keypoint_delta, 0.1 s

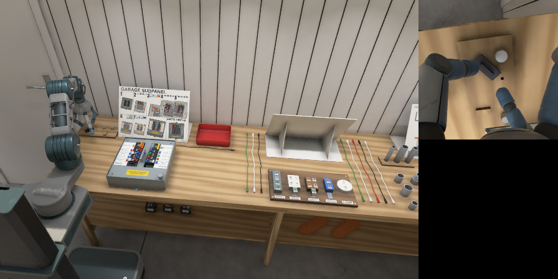R -722 1065 1400, -3 100 5, 84 0 54, 42, tips 0 -30 157, 124 0 138, 0 31 157, -124 0 138. Base. Camera 1939, 1 65 76, 100 -1 0

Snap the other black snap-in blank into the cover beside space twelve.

R500504501495500497504501500t500500500i500500500m500500500r500500500 B500500500
